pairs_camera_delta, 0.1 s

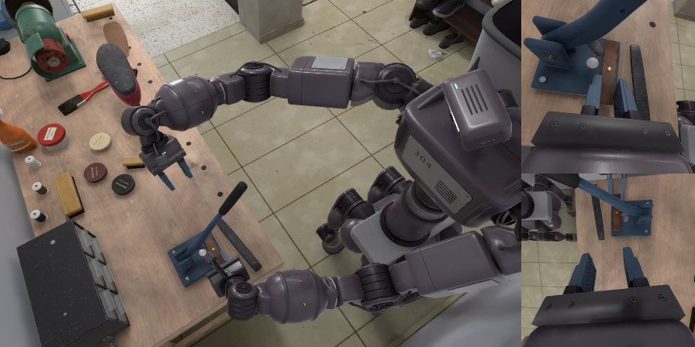R -213 13 868, 40 78 48, -76 57 -30, 44. L -116 245 945, -42 -33 84, 85 -47 24, 22. Camera 1876, -3 -49 -87

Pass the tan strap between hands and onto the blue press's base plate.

R: position x=+0 y=+0 z=+0 | L: position x=-7 y=-3 z=+10 grip=-22
